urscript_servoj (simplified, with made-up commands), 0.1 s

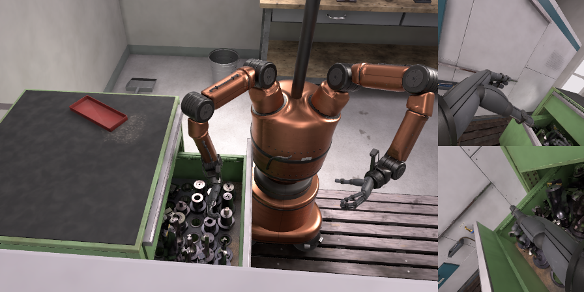R joints 40 70 -8 110 -48 -71 86, 465 -280 300, 66 73 -19, 64 -67 -38, 0, tips 54 80 67, 19 68 88, 4 71 93, -12 65 88. L joints 27 46 8 110 98 58 -90, 528 103 544, 3 -98 -19, -99 -1 -10, 81, tips 13 10 103, 18 -89 104, 3 -89 105, -11 -90 102. Torso joints 169. Camera 1302 -229 1488, -71 -6 -70, -8 100 0
right: servoj([0.6972, 1.2158, -0.1457, 1.9260, -0.8314, -1.2415, 1.4977])
right: rq_move(255)
right: set_thumb([0.054, 0.080, 0.067])
right: set_index([0.019, 0.068, 0.088])
right: set_middle([0.004, 0.071, 0.093])
right: set_ring([-0.012, 0.065, 0.088])
left: servoj([0.4699, 0.7976, 0.1444, 1.9220, 1.7155, 1.0101, -1.5692])
left: rq_move(0)
left: set_thumb([0.013, 0.010, 0.103])
left: set_index([0.018, -0.089, 0.104])
left: set_middle([0.003, -0.089, 0.105])
left: set_ring([-0.011, -0.090, 0.102])
set_torso([0.169])

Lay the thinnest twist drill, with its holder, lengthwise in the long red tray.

right: servoj([0.7309, 1.3566, -0.1532, 1.7601, -0.8524, -1.2359, 1.5231])
right: set_thumb([0.054, 0.081, 0.067])
right: set_index([0.019, 0.067, 0.088])
right: set_middle([0.004, 0.071, 0.094])
right: set_ring([-0.012, 0.065, 0.089])
left: servoj([0.4697, 0.7952, 0.1447, 1.9227, 1.7150, 1.0102, -1.5671])
